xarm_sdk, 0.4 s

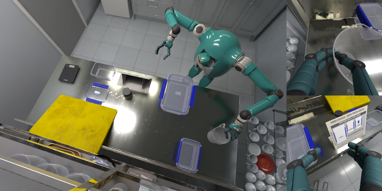R 466 -270 1163, 73 12 -68, 16 -99 0, 70, tips 0 -44 145, 12 43 147, -12 43 147. L 476 607 992, 64 32 -70, 44 -90 -1, 0, tips 0 8 145, 12 -6 146, -12 -6 147. Base. Camera 1046 279 2246, -19 -30 -93, -79 62 -4
right.set_servo_cartesian([466.2, -270.2, 1162.7, -179.9, -47.5, 9.3])
right.set_gripper_position(469)
right.move_thumb(0.0, -43.9, 145.3)
right.move_index(11.5, 42.8, 146.8)
right.move_middle(-11.5, 43.0, 146.7)
left.set_servo_cartesian([475.9, 606.7, 991.8, -179.6, -45.6, 25.8])
left.set_gripper_position(0)
left.move_thumb(0.0, 8.1, 144.7)
left.move_index(11.5, -6.0, 146.0)
left.move_middle(-11.5, -5.8, 146.7)
base.move(0.0, 0.0, 0.0)

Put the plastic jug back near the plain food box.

right.set_servo_cartesian([466.1, -270.3, 1162.6, -180.0, -47.5, 9.3])
right.set_gripper_position(472)
right.move_thumb(0.0, -44.1, 145.3)
right.move_index(11.5, 43.1, 146.8)
right.move_middle(-11.5, 42.5, 146.7)
left.set_servo_cartesian([489.0, 595.5, 1020.5, -180.0, -45.3, 23.8])
left.move_thumb(0.0, -13.9, 132.4)
left.move_index(11.5, 10.4, 137.6)
left.move_middle(-11.5, 12.8, 137.2)
